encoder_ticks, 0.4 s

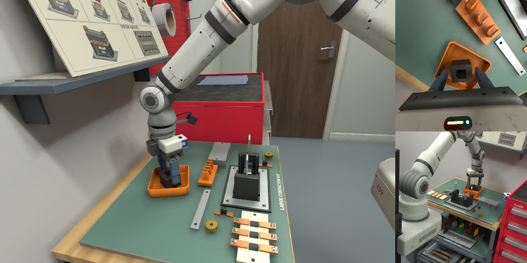R joints -1 48 83 0 49 -52, 688 14 854, 0 0 -100, -80 60 0, 66. Torso joints 483. Base. Camera 429 458 1199, 31 -86 -40, -95 -31 -7
2034,2595,2994,2049,2600,1460,66,483,0,0,2048

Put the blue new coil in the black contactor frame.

2062,2552,2954,2048,2683,1681,67,483,0,0,2048
